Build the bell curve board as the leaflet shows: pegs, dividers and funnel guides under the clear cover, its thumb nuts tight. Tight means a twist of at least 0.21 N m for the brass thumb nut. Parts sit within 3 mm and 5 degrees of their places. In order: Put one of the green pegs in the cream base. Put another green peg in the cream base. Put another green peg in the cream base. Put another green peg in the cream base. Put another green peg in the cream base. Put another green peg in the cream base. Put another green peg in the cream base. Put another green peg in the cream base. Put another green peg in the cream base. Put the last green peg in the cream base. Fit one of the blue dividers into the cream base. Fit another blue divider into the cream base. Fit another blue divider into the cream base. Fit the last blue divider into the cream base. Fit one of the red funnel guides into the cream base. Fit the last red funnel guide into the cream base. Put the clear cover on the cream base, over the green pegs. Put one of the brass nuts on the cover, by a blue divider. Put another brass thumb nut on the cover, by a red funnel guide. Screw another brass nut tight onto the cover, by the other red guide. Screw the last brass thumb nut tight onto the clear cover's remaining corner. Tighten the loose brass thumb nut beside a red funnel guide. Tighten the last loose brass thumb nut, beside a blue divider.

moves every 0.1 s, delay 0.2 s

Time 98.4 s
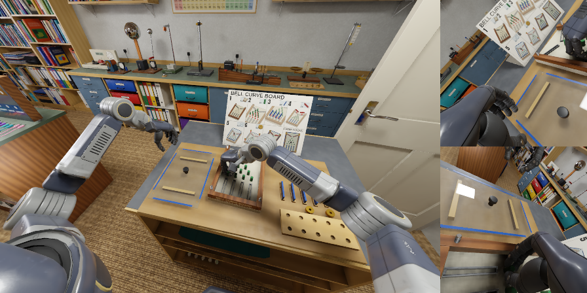C540 R507626356498600501430498572006t514535624i524555626m506557626r490543555l478542551e588589290 L444602373500600500440500420039t515480624i521426625m504426625r488426622l472424609e393587294

Rt500496500i500509499r500499504l500499503
Ri499505500r500498507l500499505
Rt501500500l501499503
Rr500499503l502497504
R501495498r500500502l501498503
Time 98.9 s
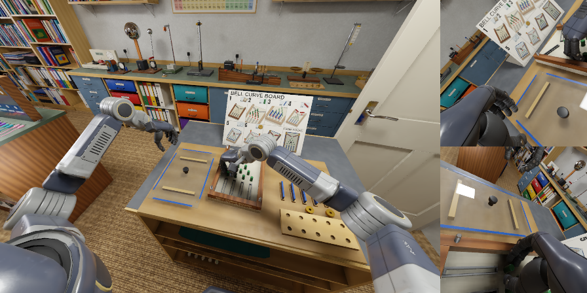C540 R507626356498600501430498572020t514529624i524565625m506565626r490541562l478541555e588589290 L444602373500600500440500420039t515480624i521426625m504426625r488426622l472424609e393587294

R501488498r500500502l500499504e501492503
R506483497500499500500r500500502l500500502e505489502
R516483494500495500500r500500502
R528485491500491500500
R540489487500488500500
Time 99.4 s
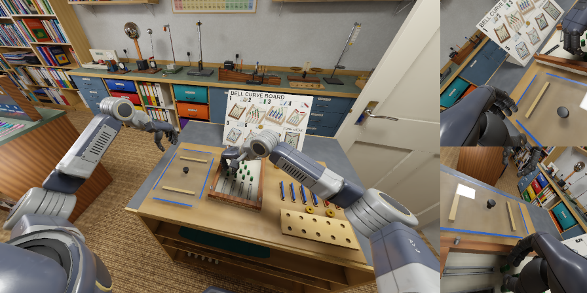C540 R510620355498600501428498569020t515529624i524564626m506565626r490540565l479539559e591585290 L444602373500600500440500420039t515480624i521426625m504426625r488426622l472424609e393587294

R548493484500486501500
R551497483500484501500e526506474
R551499483500483500500e523504475
R552502484500484500500e519505477
R551506484500484501500e515506479
